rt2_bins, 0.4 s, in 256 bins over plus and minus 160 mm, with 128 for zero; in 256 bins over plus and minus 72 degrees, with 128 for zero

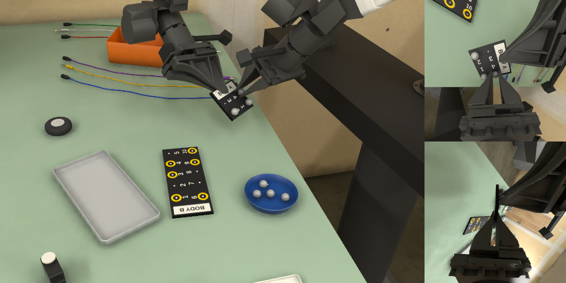R 448 -74 96, -15 84 -53, -28 48 83, 5. L 414 -58 96, 30 -48 -83, 24 -80 55, 13. Camera 777 644 563, -32 -73 -60, -93 38 3

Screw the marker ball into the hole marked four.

0 126 130 130 129 129 128 255 126 131 130 119 152 163 160
